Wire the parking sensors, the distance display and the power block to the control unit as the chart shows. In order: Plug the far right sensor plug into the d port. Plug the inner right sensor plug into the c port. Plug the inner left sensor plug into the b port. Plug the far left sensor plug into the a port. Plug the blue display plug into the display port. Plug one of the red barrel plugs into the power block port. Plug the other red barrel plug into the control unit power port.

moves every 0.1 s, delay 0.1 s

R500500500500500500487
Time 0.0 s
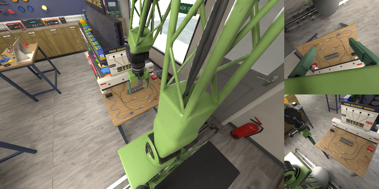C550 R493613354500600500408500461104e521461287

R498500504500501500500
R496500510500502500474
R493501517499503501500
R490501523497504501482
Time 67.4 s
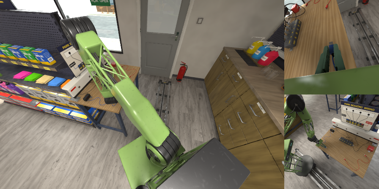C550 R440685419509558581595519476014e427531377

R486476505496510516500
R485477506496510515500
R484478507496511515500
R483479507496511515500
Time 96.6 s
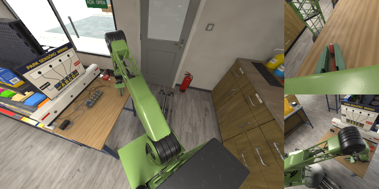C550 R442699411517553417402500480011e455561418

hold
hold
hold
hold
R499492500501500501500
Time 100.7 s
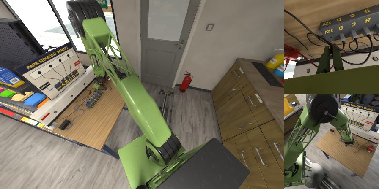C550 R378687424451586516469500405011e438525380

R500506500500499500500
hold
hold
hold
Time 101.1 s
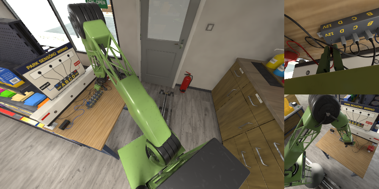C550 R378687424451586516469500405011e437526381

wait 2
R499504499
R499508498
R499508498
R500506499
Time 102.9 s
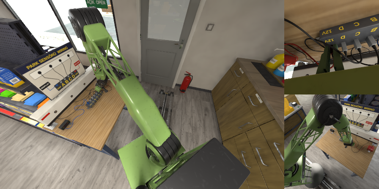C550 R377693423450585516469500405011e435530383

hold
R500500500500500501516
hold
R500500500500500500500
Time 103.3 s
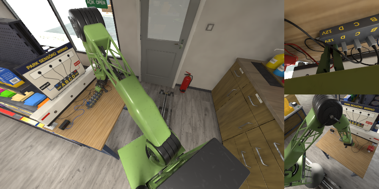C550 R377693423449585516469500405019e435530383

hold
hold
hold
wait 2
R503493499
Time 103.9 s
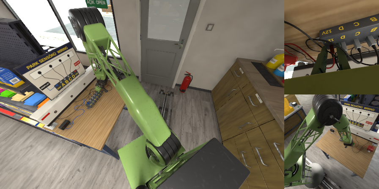C550 R377693423450585516469500405027e435530383

R507484498
R509472497
R508467497499500500540
R505473497497499500540
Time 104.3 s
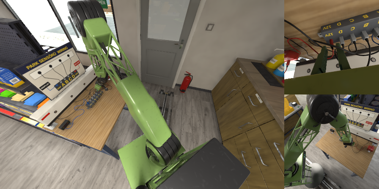C549 R381680422449585515470499405035e441521379

R502483498494498500540
R500487498492498501540
R501486496491498501540
R501486496491497500535
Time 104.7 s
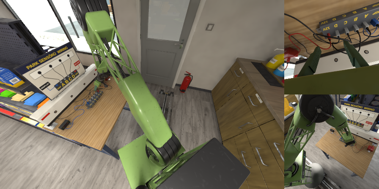C550 R381674421448585505472489405084e446517377

R500486497490497499500
R501483497490497499500
R503475497494498495500
R503468499498499492500
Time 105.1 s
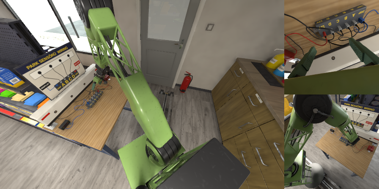C550 R382666419452587492475478406104e450513375

R503468500503500491500
R505475503509502490500
R505481503512503490500
R504485503513503491500
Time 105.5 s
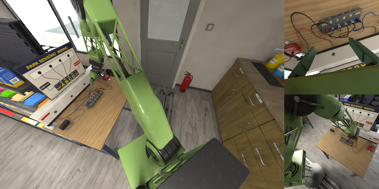C549 R384654420465593503471492405104e452503365

R504488504512502493500
R503491502510502494500
R504493502509502495500
R503495501507501496500
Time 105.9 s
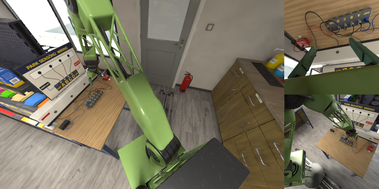C550 R386650422474595519468510406104e451499357

R503496501505501497500
R502498501504501499500
hold
hold
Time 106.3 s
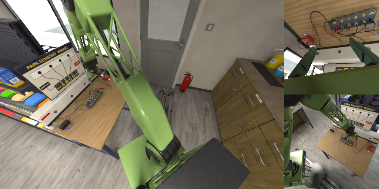C550 R386649422476594525467516407104e451498355

R501500500500500499500
hold
hold
hold
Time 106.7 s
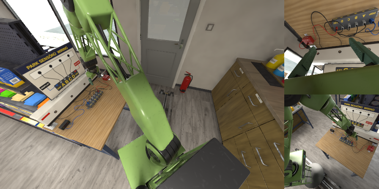C550 R387649422477594525467517407104e451498355

hold
hold
hold
hold
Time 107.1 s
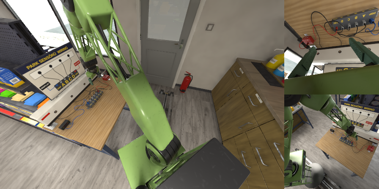C550 R387649422477594525467517407104e451498355

hold
hold
hold
hold
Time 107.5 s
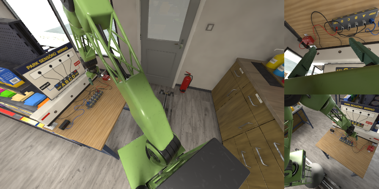C550 R387649422477594525467517407104e451498355

done
